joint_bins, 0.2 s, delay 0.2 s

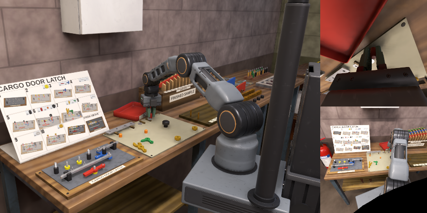R joints 33 59 60 0 62 11, 561 -330 24, 0 0 -100, -70 -71 0, 15. Torso joints 510. Base. Camera -83 941 562, 40 -86 -33, -90 -43 3

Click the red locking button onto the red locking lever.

128 122 129 128 132 127 1 128 128 128 128
